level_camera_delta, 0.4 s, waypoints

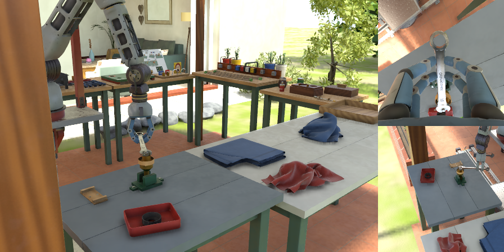R -186 458 1354, 0 100 0, 98 0 21, 12, tips 19 -15 146, 18 13 146, -18 14 146, -18 -15 146. Camera 590, 0 29 96, 100 0 0

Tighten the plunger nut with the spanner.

R565499502500547499488t500528484i500464477m500464477r500538476
